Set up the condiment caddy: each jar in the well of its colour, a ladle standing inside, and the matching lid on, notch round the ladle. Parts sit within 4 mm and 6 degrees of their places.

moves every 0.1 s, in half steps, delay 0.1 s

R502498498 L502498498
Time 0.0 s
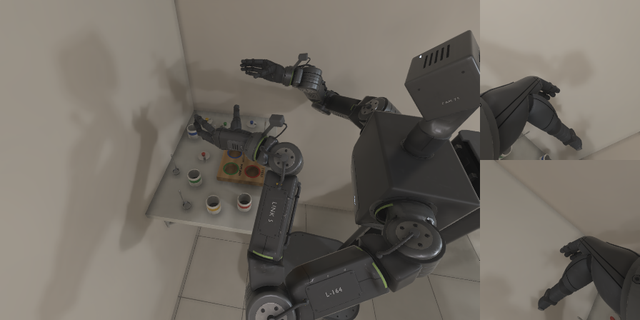C550 R509593426408491462462503592081t513490603i518589604m503590605r489590602l476588586e597648459 L487585359466493594594492533081t513510603i518411604m503411605r489410602l476412586e516633267

B502502506
B508506519
B513510532
B514510534
R496500493 B509507522
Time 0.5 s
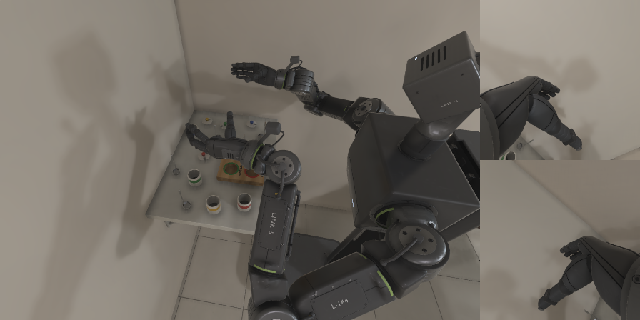C550 R499593417411491456456503590081t513490603i518589604m503590605r489590602l476588586e586648456 L482585348460493591592492539081t513510603i518411604m503411605r489410602l476412586e516633260

L508498500
hold
hold
hold
hold
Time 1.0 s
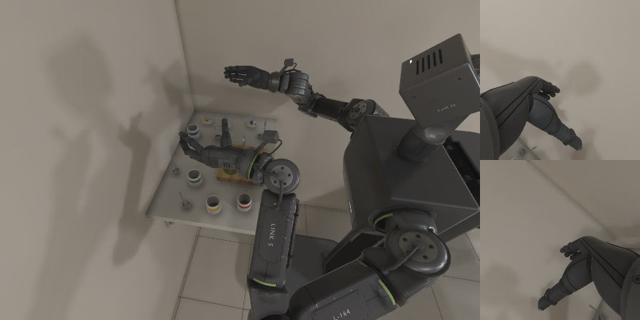C550 R497593414412491454454503588081t513490603i518589604m503590605r489590602l476588586e580648454 L481585344458493590591493542081t513510603i518411604m503411605r489410602l476412586e516632255

hold
hold
hold
hold
hold
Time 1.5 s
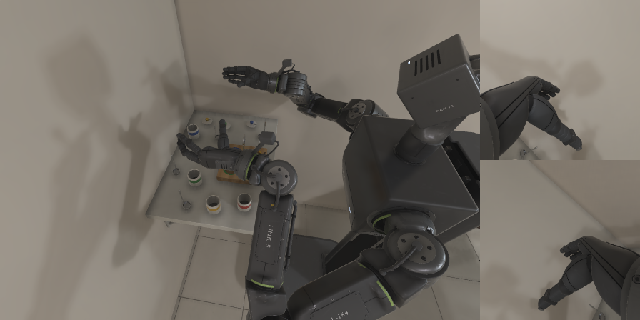C550 R496593413412491454453503588081t513490603i518589604m503590605r489590602l476588586e580648454 L480585344458493590591492542081t513510603i518411604m503411605r489410602l476412586e516633255

hold
hold
hold
R504508499e500510500 L504508499e500510500
R504526499e500528500 L504526499e500528500
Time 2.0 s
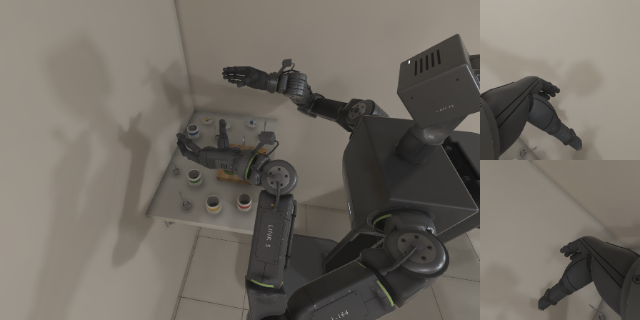C550 R495593413412491454453503588081t513490603i518589604m503590605r489590602l476588586e580648454 L480585344458493590591492542081t513510603i518411604m503411605r489410602l476412586e516633255

R502544498e500546498 L502544498e500546500
R502552498e500554498 L502554498e502554500
R502552498e500554498 L502552498e502554500
R504542499e496546501 L504542497e498546502
R504524499 L504524497
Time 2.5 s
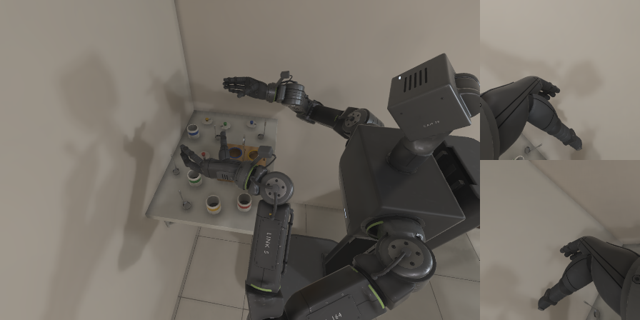C550 R495603413412491454453503588081t513490603i518589604m503590605r489590602l476588586e580657453 L480596344458493590591492542081t513510603i518411604m503411605r489410602l476412586e517641255

hold
hold
hold
R502500498 L497514507t500499500i500501500r500503500l500502501
L491532518496502499500t500493502i500503501m500502500
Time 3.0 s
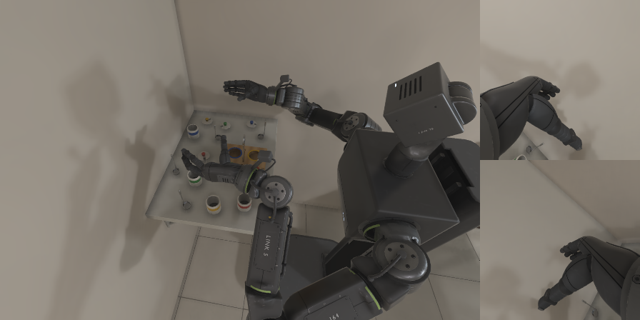C550 R496605413412491454454503588081t513490603i518589604m503590605r489590602l476588586e580660454 L480598344458493590591492542081t513510603i518411604m503411605r489410602l476412586e516645255

L479560537485506495500t500499501i500501501l500501500
L469582551471512489500m500502500e497508515
L463602562456518484500l500501501e493496516
L460608567447520482500e486484523
L459612569442522483500e482476532
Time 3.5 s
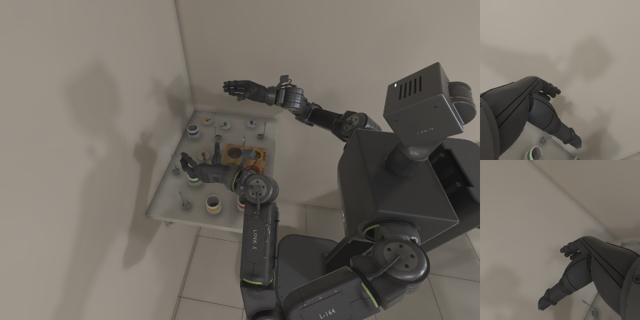C550 R495605413412491454454503588081t513490603i518589604m503590605r489590602l476588586e580661454 L474615354465513593593493536081t513509604i518414605m503413605r489413602l476414587e516648258

L459612571438524486500l500499500
L459612571436524488500
L460612573435524491500
L460614573435524493500
L458614574434524495500e481470600
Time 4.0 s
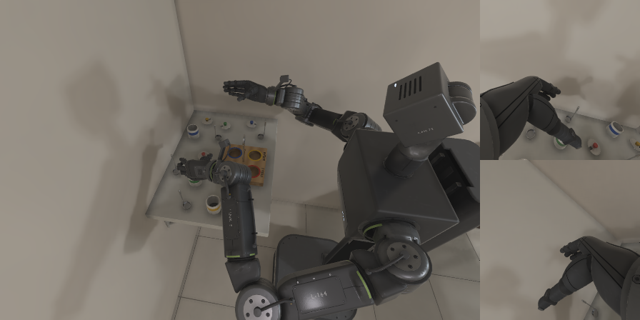C550 R495605413412491454454503589081t513490603i518589604m503590605r489590602l476588586e580661454 L465641370484558580598497521081t513509604i518415605m503413605r489413602l477415587e512643269

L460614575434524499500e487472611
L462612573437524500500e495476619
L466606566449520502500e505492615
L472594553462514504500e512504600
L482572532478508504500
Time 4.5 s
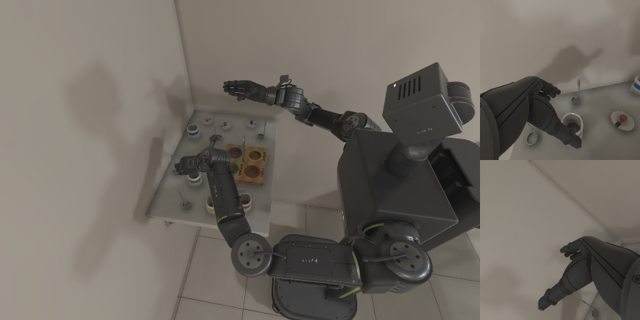C550 R495606413412491454454503589081t513490603i518589604m503590605r489590602l476588586e579661454 L456668386497587549600502503081t513509604i518415605m503413605r489413602l477415587e509638292

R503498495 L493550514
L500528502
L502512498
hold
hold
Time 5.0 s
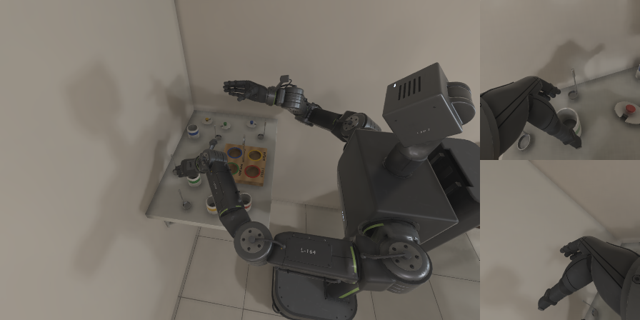C550 R495605413412491454453503588081t513490603i518589604m503590605r489590602l476588586e579661454 L454677389496590543600503501081t513509604i518415605m503413605r489413602l477415587e511641300

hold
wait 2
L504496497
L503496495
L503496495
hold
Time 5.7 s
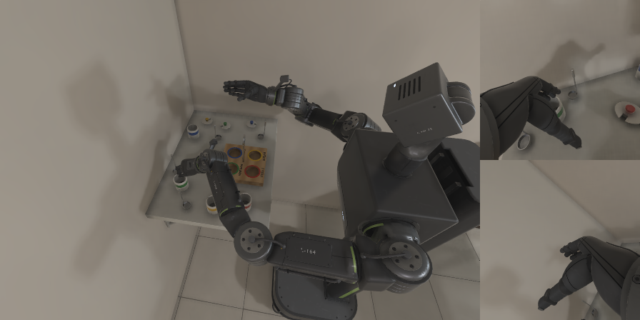C550 R495605413412491454453503588081t513490603i518589604m503590605r489590602l476588586e580661454 L455677389496590543600504501081t513509604i518415605m503413605r489413602l477415587e511641300

hold
L486496491500496500500
L468494482498492500500
L441492471498484500500
L426496466500480500500
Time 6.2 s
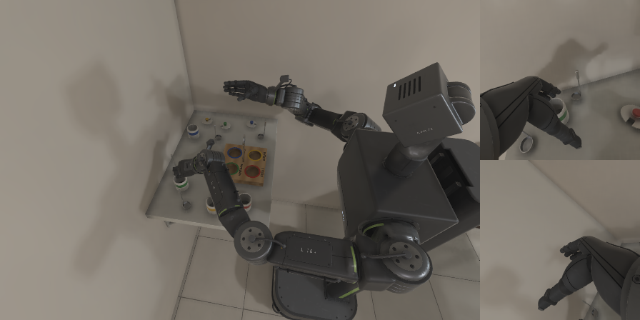C550 R496605413412491454454503588081t513490603i518589604m503590605r489590602l476588586e580661454 L451676387495591542600503504081t513509604i518415605m503413605r489413602l477415587e511640300

L441508471500482500500
L468520482500488500500
L490518492
hold
hold
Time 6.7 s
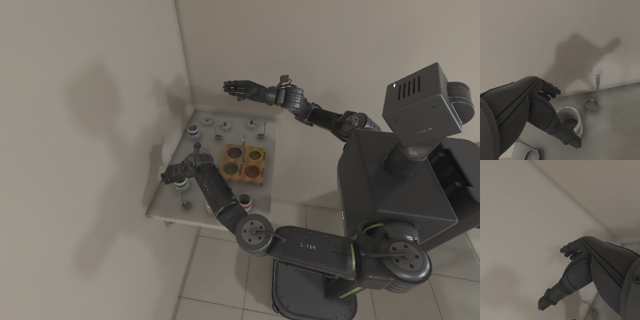C550 R495606413412491454454503588081t513490603i518589604m503590605r489590602l476588586e580661454 L441678383492591541599503514081t513509604i518415605m503413605r489413602l477415587e512640305

L504500497
hold
L504502497t500495501i500501500m500503500r500503500l500503501
L504514497t500489501i500506500m500508500r500508500l500507503
L504530497t500487500i500509499m500512500r500512500l500511504e502504508
L502544498500498502500t500490500i500507499m500512500r500512500l500513502e504504509
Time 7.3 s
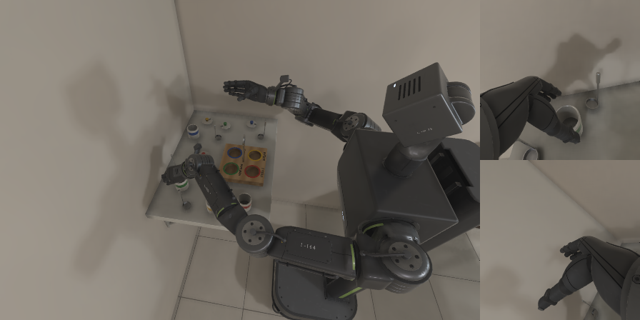C550 R496605413412491454453503588081t513490603i518589604m503590605r489590602l476588586e580661454 L441680383491591541599503514069t513501605i517420606m503418605r490419602l477422591e512641305

L502550498t500490499i500508499m500512500r500512500l500509500e505510513
L502540498t500494500i500511500m500512500r500511500l500501499e506512511
L504526497t500499500i500511500m500505500r500505500l499501499
L503514495t499499500i501500500m500501500r500503500
Lt499491500i500501500
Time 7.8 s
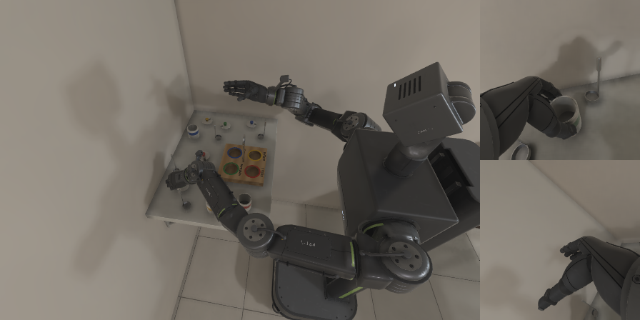C550 R496605413412491454453503588081t513490603i518589604m503590605r489590602l476588586e580661454 L441689383490591541599504515050t513494604i518432605m503431605r490434602l477433592e513642306

Lt500484499i499503500m500502500
Lt500482498i499507500m500504499
Lm500505499
Li500509499m500507499r500501500
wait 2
L502484498
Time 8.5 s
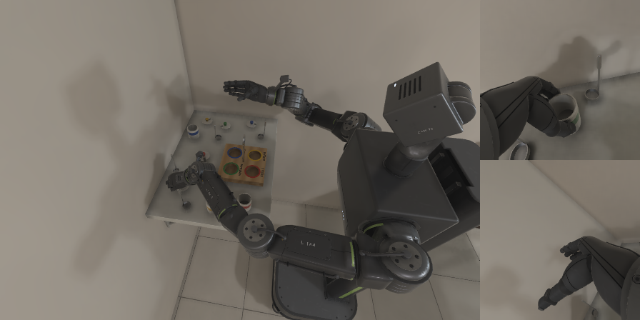C550 R496605413412491454453503588081t513490603i518589604m503590605r489590602l476588586e580661454 L441689383490591541599504515048t514490605i518430605m503430605r490435602l477434591e513643306

L508468500500502500500
L537456511500506500500
L574454524500510500500
L603460535500516500500
L618468540502518500500e493492475
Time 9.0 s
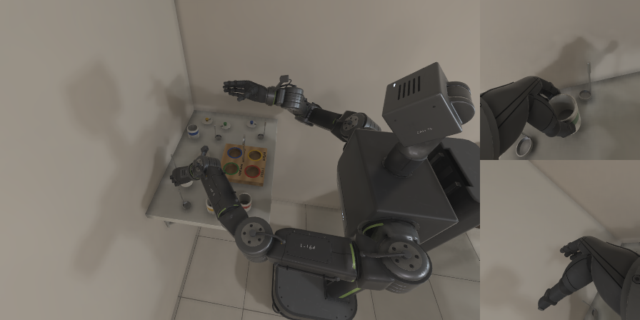C550 R495606413412491454453503588081t513490603i518589604m503590605r489590602l476588586e580661454 L449683385492591541599504511048t513490605i518430605m503430605r490435602l477434591e512641303

L624474538502520498500e495492483
L625478536500520498500e498496488
L627480534500522498500e499498494
L625482534500522498500e500498502
L614494538500518498500e504500520
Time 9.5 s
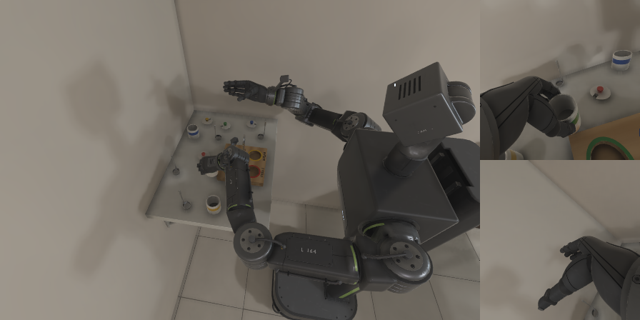C550 R495606413412491454453503588081t513490603i518589604m503590605r489590602l476588586e580661454 L475678394498591542600504496048t513490605i518430605m503430605r490435602l477434591e511640299

L598508540500514498500
L568516533
L541518520
L520510508502502500500
hold
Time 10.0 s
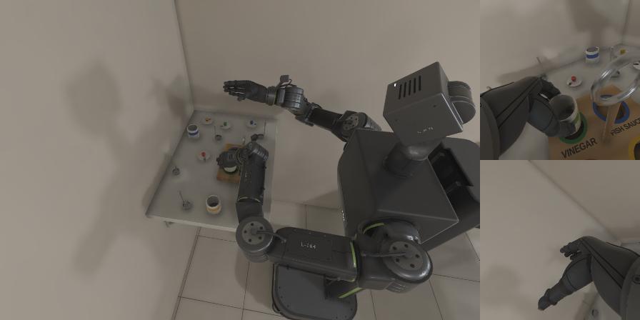C550 R496606413412491454453503588081t513490603i518589604m503590605r489590602l476588586e580661454 L492680401502591542599503489048t513490605i518430605m503430605r490435602l477434591e512641303

hold
L502498498
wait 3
L502500498
L502504498498500502500
L502508498
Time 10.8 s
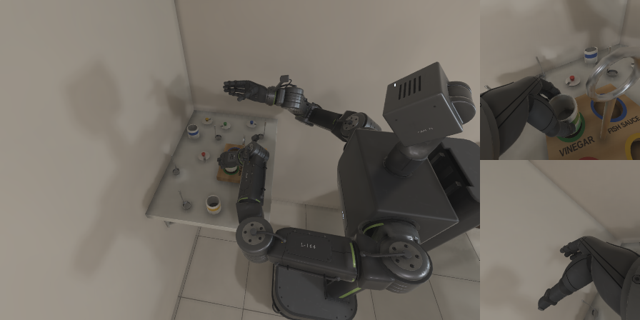C550 R495606413412491454453503588081t513490603i518589604m503590605r489590602l476588586e580661454 L492680401502590543599503488048t513490605i518430605m503430605r490435602l477434591e512642303

L502510498
L502512498
L501512496
L501512496
L501510496
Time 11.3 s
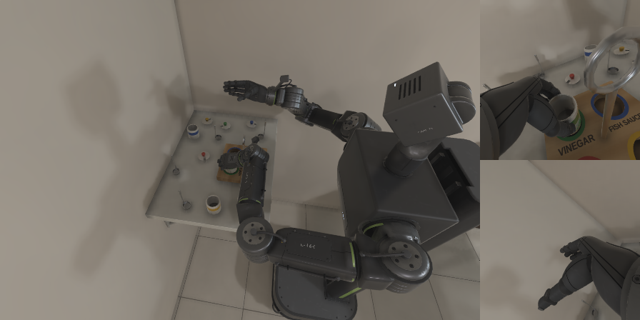C550 R495606413412491454453503588081t513490603i518589604m503590605r489590602l476588586e580661454 L492683401501591542599504488048t513490605i518430605m503430605r490435602l477434591e513643304

L504510497
L504512497
L502512498t501484498i498509500m501506499
L502512498
L502508498
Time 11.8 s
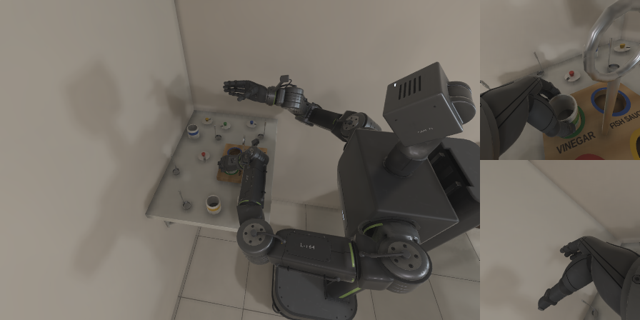C550 R495605413412491454453503588081t513490603i518589604m503590605r489590602l476588586e580661454 L492686401501591542599504488048t513490605i518430605m503430605r490435602l477434591e513645303

hold
hold
L502498498
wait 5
L502498500t500492500i500505500m500503500
L502496500t501500500i500501500m500501500
Lt500501500i500499500m500499500r500499500l500499500
L502494498t500501500i500498500m500498500r500498500l500498500
L502486498t500501500i500497500m500497500r500497500l500497500
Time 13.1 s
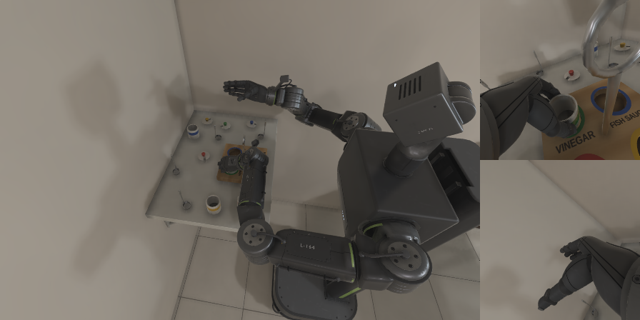C550 R495606413412491454453503588081t513490603i518589604m503590605r489590602l476588586e580661454 L492687401501591542599504488050t514492605i517429606m503429606r490435602l477434591e513646304

L503472495498502500500t500502500i500497500m500497500r500496500l500496500
L503446493495506503500t500508500i500492500m500492500r500487500l500489499e491462496
L505428487491514506500t499513500i500489500m500488500r500483500l500486497e485428495
L513434471482526514500t499513499i500488499m500488500r500484500l501488496e483424475
L520456455476536525500i500494499l500492496e484436460
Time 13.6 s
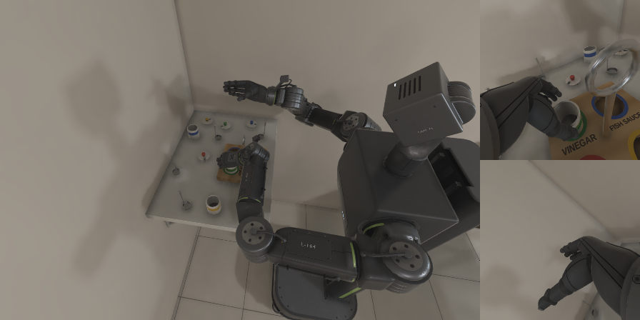C550 R495606413412491454453503588081t513490603i518589604m503590605r489590602l476588586e580661454 L492679400501592539599505485068t513501605i517419606m503420606r489422603l476421590e512639303

L523476442477542537500l500496498e486452452
L527486440478544545500e491466443
Re500500500 L528492435481544547500e492472438
L529494433480544545500
L531498429474546536500
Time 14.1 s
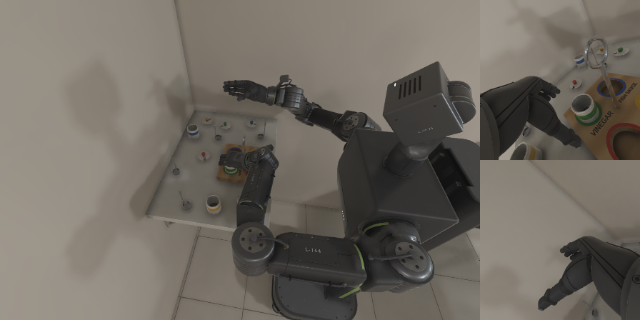C550 R495605413412491454453503588081t513490603i518589604m503590605r489590602l476588586e580660454 L497672389485595526585526454081t512508604i517413605m503413606r489413603l477414587e509628292

L528496427467548527500
L527500431458546516500
L526502436451544510500
L525504442449542510500
L524506444449542512500
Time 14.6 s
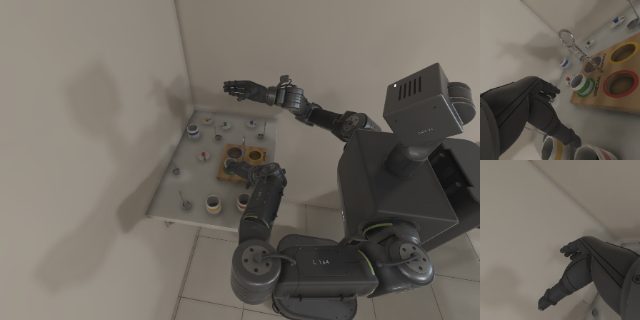C550 R495605413412491454453503588081t513490603i518589604m503590605r489590602l476588586e580661454 L502673373471595509557524421081t512508604i517413605m503413606r489413603l477414587e509619279

L525512442458542516500
L523520442469538516500
L518526456482526514500
L511528473491514508500
L506522489
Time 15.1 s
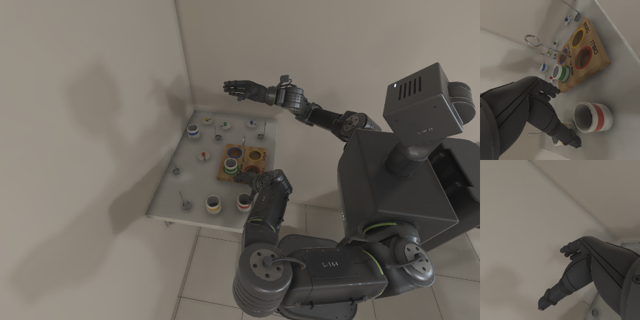C550 R496605413412491454453503588081t513490603i518589604m503590605r489590602l476588586e580661454 L506676361460591492529504404081t512508604i517413605m503413606r489413603l477414587e511611274

L503510495
hold
hold
hold
L502516498t500492500i500505500m500504499r500504500l500504502
L500532498t500486500i500510500m500510499r500510500l500509504
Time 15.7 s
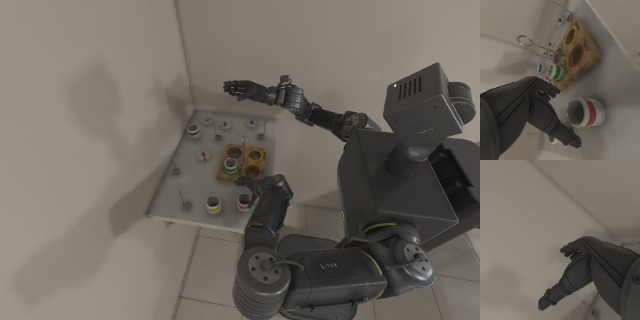C550 R496605413412491454453503588081t513490603i518589604m503590605r489590602l476588586e580661454 L507679360459591491527503404081t512508604i517413605m503413606r489413603l477414587e510612273

L500548498t500487500i501511500m500511500r500511500l500509504
L502550498t500488500i501511500m500513500r500511500l500507503
L502540498t500489500i500512500m500512500r500511500l500509501
L504526497t500496500i500510500m500511500r500511500l500507501
L502514498t501497500i499500500m500498500r500504500
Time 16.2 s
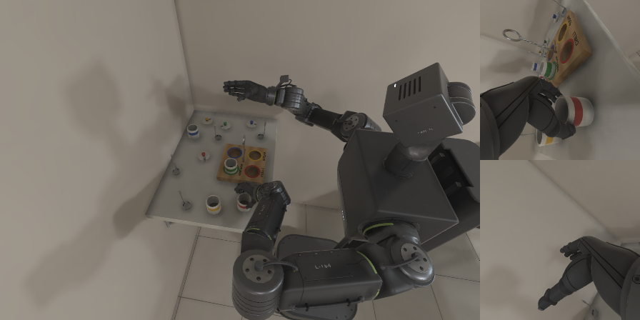C550 R495606413412491454453503588081t513490603i518589604m503590605r489590602l476588586e580661454 L507688359459591491527503404050t512491604i518429605m503429605r489429603l477426592e509620274

Lt502490500i500502500m500498500
Lt502484499i500505500m500500499
Lm500503500
Lt502485498i500509499m500505499r500502500l500503500
Li500510499
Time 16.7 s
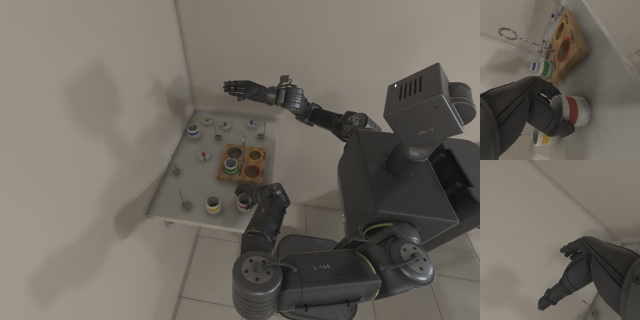C550 R496605413412491454453503588081t513490603i518589604m503590605r489590602l476588586e580661454 L507689359459591491527503404048t512489604i518429605m503429605r489433603l477432592e509621274

hold
Lt503485498
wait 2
L502484500
L503470504500504502500e502472502
L510456531502514502500e502460520
L519452564502528500500
L527456593500538500500
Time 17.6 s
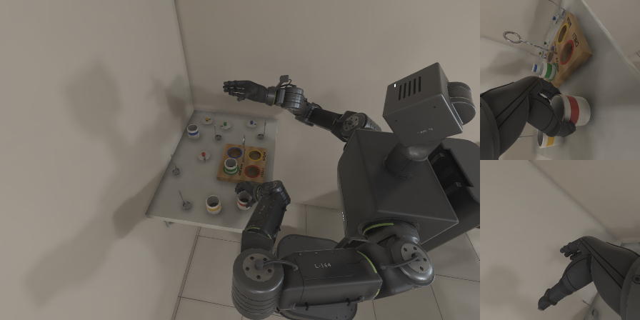C550 R495605413412491454453503588081t513490603i518589604m503590605r489590602l476588586e580661454 L507686361458590493524503403048t514490604i518429605m503429605r489434603l477433592e509617275

L530464608500544500500
L531470614500548502500t500485498
L531476614502548500500e511472587
L529484604502544500500e515476585
L524494591502536500500e515486576
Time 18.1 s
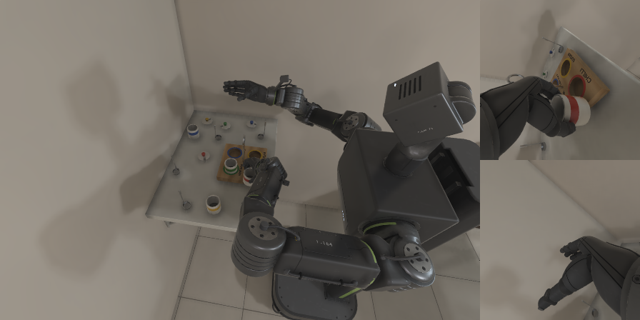C550 R495606413412491454454503589081t513490603i518589604m503590605r489590602l476588586e580661454 L513678385458591506492503400048t513490604i518429605m503429605r489434603l477433592e510610292

L516508558502522502500e511502555
L507518527502512502500
L503516505
Lt499485498m501504500
L504502497502500500500
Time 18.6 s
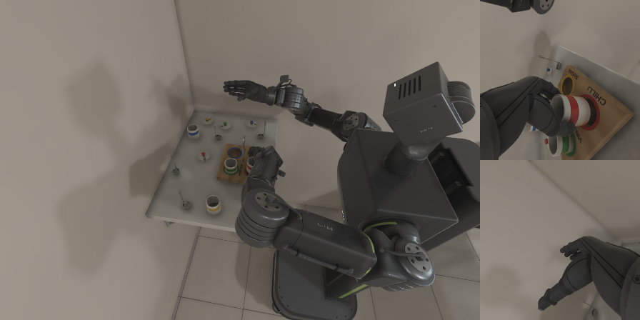C550 R495606413412491454454503588081t513490603i518589604m503590605r489590602l476588586e579661454 L516680397459590513475503403048t513489604i518429605m503429605r489434603l477433592e512609303

hold
Lr500502499
hold
L500500498498500498500
L498504498497500496500
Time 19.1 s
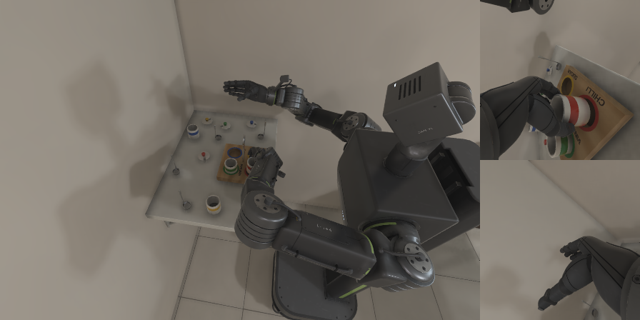C550 R496606413412491454453503588081t513490603i518589604m503590605r489590602l476588586e580661454 L516680397460590514475504403048t512489604i518429605m504429605r489435602l477433592e512610302

L498508498
L500512498498500498500
L501512496
L501512496
L502512498
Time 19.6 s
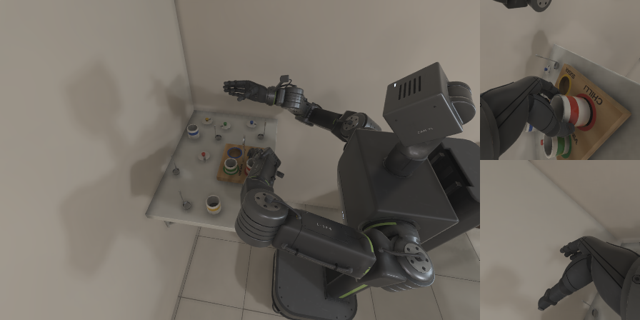C550 R495606413412491454453503588081t513490603i518589604m503590605r489590602l476588586e580661454 L516683397461591512475502403048t512489604i518429605m504429605r489435602l477433592e512611304

L502512498
L502512498
L502512498t502485498m500504500
L502510498
L504510497
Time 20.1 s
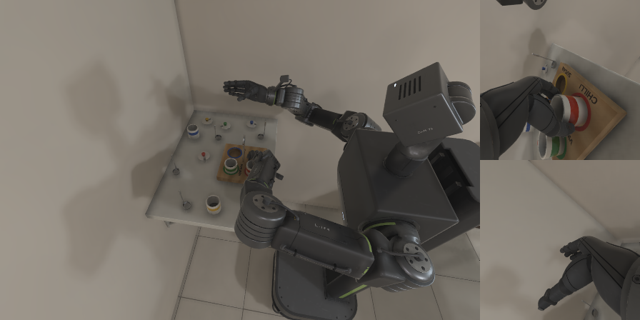C550 R495605413412491454453503588081t513490603i518589604m503590605r489590602l476588586e580661454 L516686397461591512475502403048t512489604i518429605m504429605r489435602l477433592e512613304

L504508497
hold
L502498498
hold
hold
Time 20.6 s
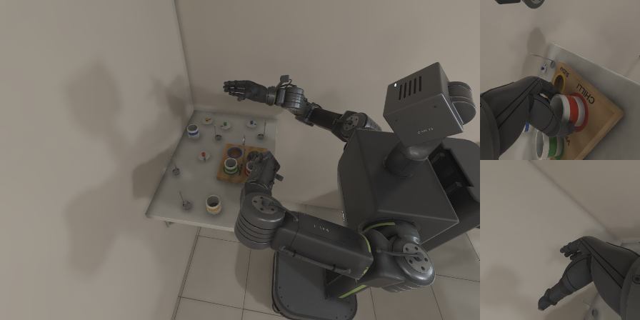C550 R496605413412491454453503588081t513490603i518589604m503590605r489590602l476588586e580661454 L516687397461591512475502403048t512489604i518429605m503429606r489435602l477433592e512615304

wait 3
L502498498t501486498i499508499
Lt500494500i500504500m500502500r500501500
L502496498t500501500i500499500m500499500r500499500
L502494498t500501500l500499500
L504486497t500501500i500498500m500498500r500498500l500498500
L503474495t500502500i500498500m500497500r500497500l500497500
L509454486t500504500i500496500m500496500r500496500l500495500
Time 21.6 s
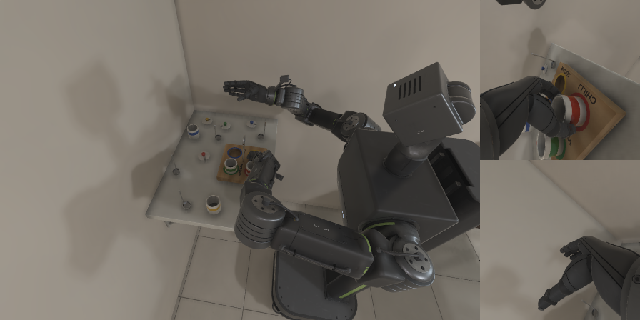C550 R495606413412491454453503588081t513490603i518589604m503590605r489590602l476588586e580661454 L516686397461591512475502403052t513492605i518427605m503427606r489433602l476432592e512614304

L511438473t500510500i500491500m500491500r500487500l500491498
L495440446t500514500i500488500m500487500r500485500l500488496
L466452423t500512499i500492500r500485500l500489496
L432468414502500500500i500496499m500495499
L404482417l500497499e501480414
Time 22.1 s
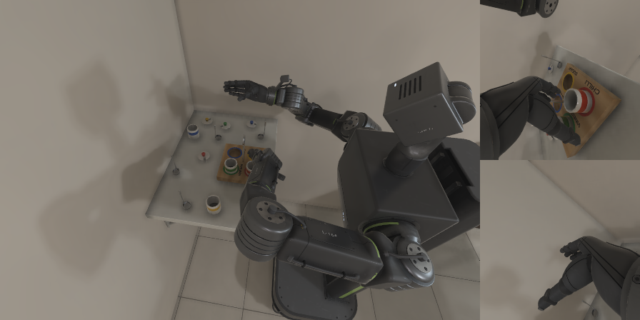C550 R496605413412491454453503588081t513490603i518589604m503590605r489590602l476588586e580661454 L513674388461591513475502403080t513507604i518414605m503413606r489415602l476416588e512605295

L392492418l500498499e503490422
L391498416500498502500
L396500411
L404506405
L415516409500500502500
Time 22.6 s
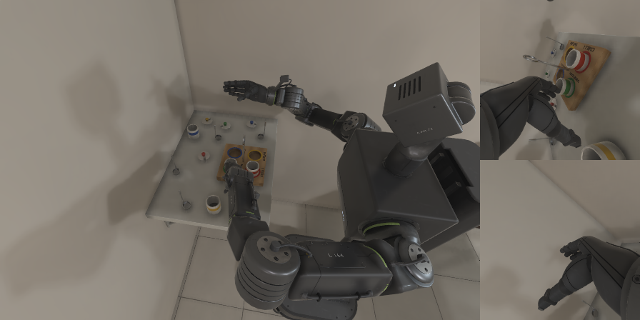C550 R496605413412491454453503588081t513490603i518589604m503590605r489590602l476588586e580661454 L490673369460591513476503403081t513508604i518413604m503413605r489413602l476414587e513602276

L429524420
L455528446
L476528470
L492520489
hold
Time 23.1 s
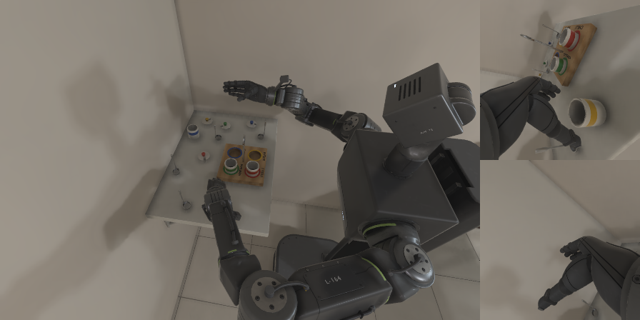C550 R495605413412491454453503588081t513490603i518589604m503590605r489590602l476588586e580661454 L477678356460591514475504403081t513508604i518413604m503413605r489413602l476414587e512613263

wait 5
L504498499
hold
hold
L502498500
hold
hold
hold
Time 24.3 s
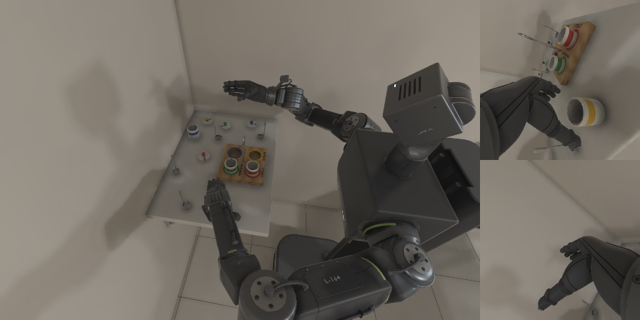C550 R495605413412491454453503588081t513490603i518589604m503590605r489590602l476588586e580661454 L477679356460591513475503403081t513508604i518413604m503413605r489413602l476414587e512614263

L502516500t500491501i499509501m500506500r501505500l500504502e497506507
L502532500t500486501i499514501m500512500r501511500l501509504e495516507
L502546500t500486500i500514500m500513500r500512500l501509504e494524509
L504548497t500489500i500511500m500513500r500511500l500508503e494524509
L504540497i500510500m500512500r500512500l500509501e495522507
L504526499i500501500m500505500r500510500l500506500e497512507
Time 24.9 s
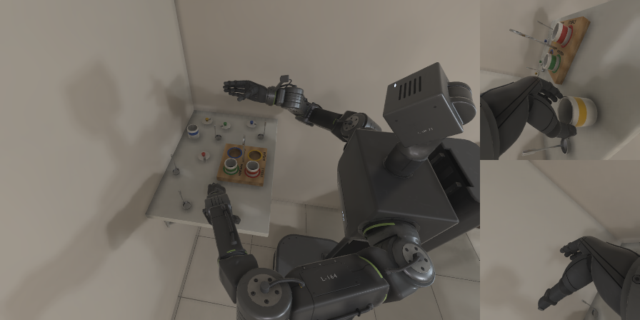C550 R495605413412491454453503588081t513490603i518589604m503590605r489590602l476588586e580661454 L477686357460591513475503403052t513493604i518429605m503427605r490426602l477424591e511617265

L502514498t501494500i500501500m500499500r500505500l500506500e498510502
Lt501487499i500503500m500499500e498508502
Lt502482498i500507500m500502500
Lt501482498i500508500m500504500r500503499
Li500509499
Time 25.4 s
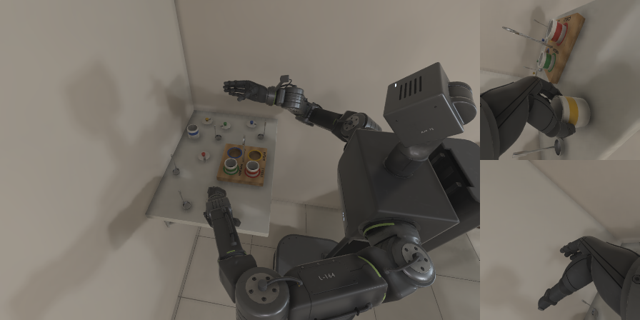C550 R496605413412491454453503588081t513490603i518589604m503590605r489590602l476588586e580661454 L477689356460591513475503403048t512490604i518430605m503429605r490434602l477433592e511618266

Lt501484498m500505499
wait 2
L502484500
L504464501502502500500
L511428506e507466493
L526404517502504500500e509448496
L555406540500508500500e508436519
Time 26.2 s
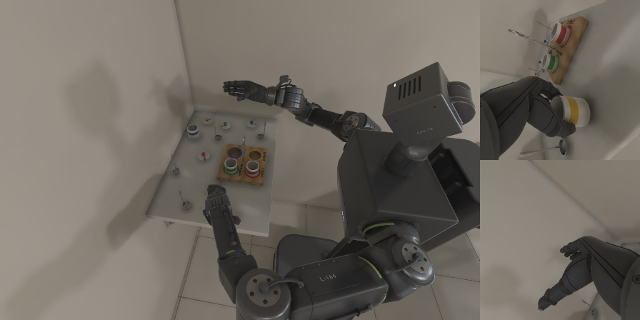C550 R495606413412491454453503588081t513490603i518589604m503590605r489590602l476588586e580661454 L477684357460591514475504403048t513490604i518430605m503430605r489435602l477433592e512616264

L584426561500512500500
L601450578500512500500
L607466587500512500500
L606480593500512500500e507448595
L602486600500514500500e503474595
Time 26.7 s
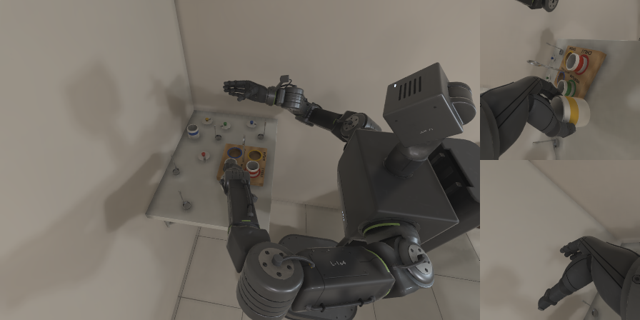C550 R495605413412491454454503588081t513490603i518589604m503590605r489590602l476588586e580661454 L494669370461591517468504405048t513490604i518430605m503430605r489435602l477433592e513601274

L593492608500514500500e498504600
L584496614502512500500e499520606
L573502620502512500500e506524613
L565508624502512500500e504554611
L560514629502514500500t499483498m501504500e501596608
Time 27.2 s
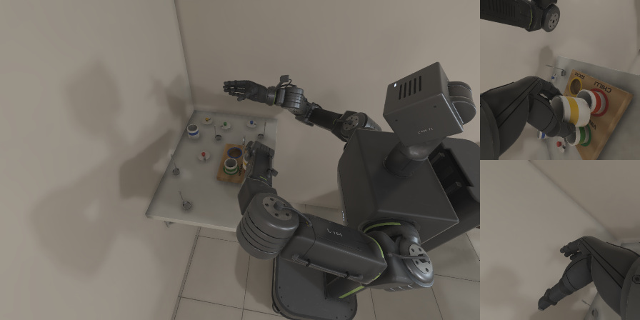C550 R495606413412491454454503589081t513490603i518589604m503590605r489590602l476588586e580661454 L514668395463591520459503409048t513490604i518430605m503430605r489435602l477433592e514600297

L549522625502512500500e506620601
L525540595502510500500e508630580
L502554561e508618549
L487554527e506594519
L485544505502502502500e502568502
